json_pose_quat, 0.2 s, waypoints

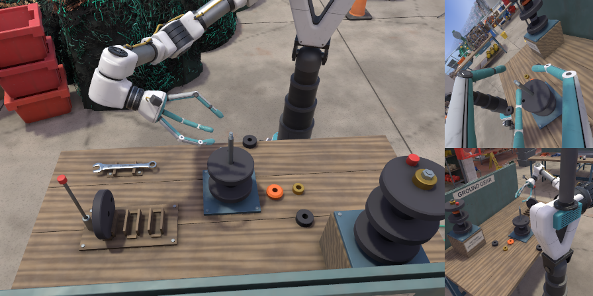R 610 -214 336, -19 89 -42, 45 -31 -84, 68, tips 0 -41 200, 35 20 200, -35 20 200. Base. Camera 1242 7 971, -65 -20 -73, -28 96 -1
{"arm": {"position": [0.610, -0.214, 0.336], "rotation": [0.535, -0.807, -0.246, -0.047], "gripper": 0.068, "thumb": [0.000, -0.041, 0.200], "index": [0.035, 0.020, 0.200], "middle": [-0.035, 0.020, 0.200]}, "base": [0.000, 0.000, 0.000]}

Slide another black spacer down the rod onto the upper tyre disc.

{"arm": {"position": [0.629, -0.175, 0.299], "rotation": [0.431, -0.796, -0.418, -0.075], "gripper": 0.069, "index": [0.036, 0.021, 0.200], "middle": [-0.036, 0.020, 0.200]}}
